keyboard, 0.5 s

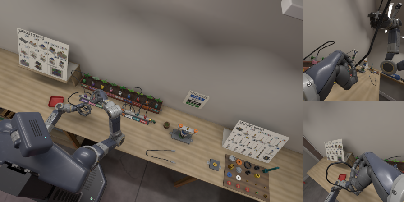R -237 1020 614, -84 52 15, 15 -3 99, 2, tips 18 34 106, 19 56 108, 6 45 62, -10 43 56, -22 42 51. L -278 1277 623, 83 20 -51, -53 56 -63, 2, tips 18 -34 106, 18 -56 109, 7 -45 63, -10 -42 56, -22 -41 51. Base. Camera 1471, 13 85 51, 99 -15 0

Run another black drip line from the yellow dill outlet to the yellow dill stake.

R> d31 f54 w42 i4 e17 j3 x2 L> a10 r26 w73 k7 q21 j9 x1
